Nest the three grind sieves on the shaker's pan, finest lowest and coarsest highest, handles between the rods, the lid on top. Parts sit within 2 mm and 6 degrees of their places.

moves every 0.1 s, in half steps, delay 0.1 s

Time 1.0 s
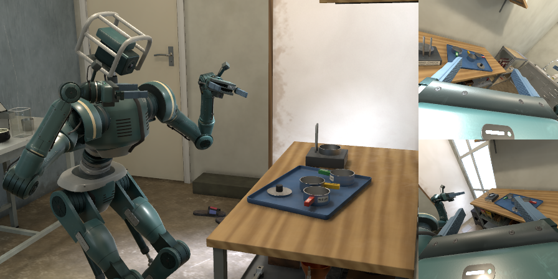C515 R448572656592507538538503408110e360631618 L522593747544508410415470456110e489657825

hold
R500496500 L500496500
R500486500e500486500 L500486500e500486500
R500472500e502472501 L500472500e498472499
R500458500e500458500 L500458500e500458500
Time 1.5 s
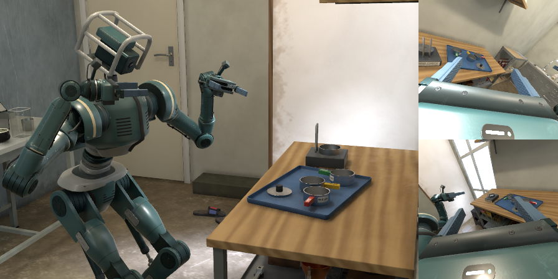C515 R448569656592507538538503408110e360628618 L522589747544508410415470456110e489653825

R500450500e497446497 L500450500e506448502
R500446500e495444496 L500446500e509446505
R500452500e498452499 L500452500e504452501
R500458500e500458500 L500458500e498458499
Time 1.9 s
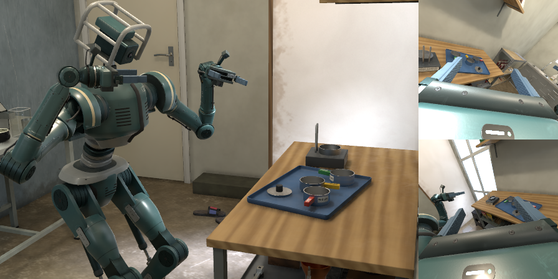C515 R448558656592507538538503408110e359616618 L522578747544508410415470456110e491642826

R500460500e502462501 L500460500e498460499
R500460500e502460501 L500460500e498460499
R500458500e500458500 L500458500e500458500
R500460500e500460500 L500460500e498460499
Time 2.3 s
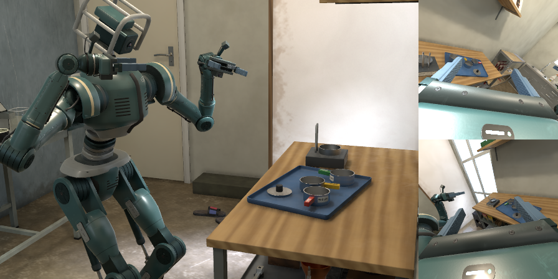C515 R448550656592507538538503408110e359608618 L522570747544508410415470456110e490634826

R500458500e500460500 L500458500e500460500
R500458500e500460500 L500458500e500458500
R500462500e502462501 L500462500e496462499
R500472500e505476504 L500472500e488472495
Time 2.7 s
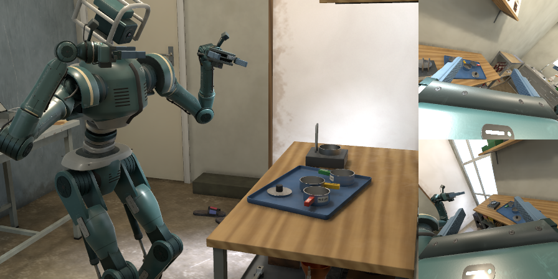C515 R448541656592507538538503408110e359599618 L522561747544508410415470456110e490625826

R500486500e505488504 L500486500e491486495
L500496500
hold
hold
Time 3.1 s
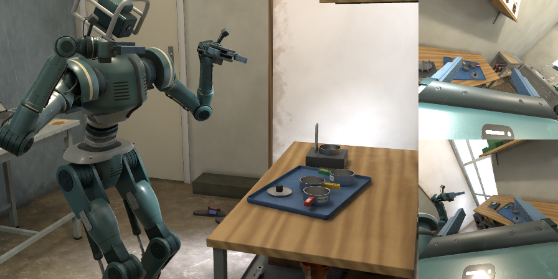C515 R448539656592507538538503408110e360598618 L522559747544508410415470456110e489623825

hold
R500498500
B503498502
B509494507
B517488515
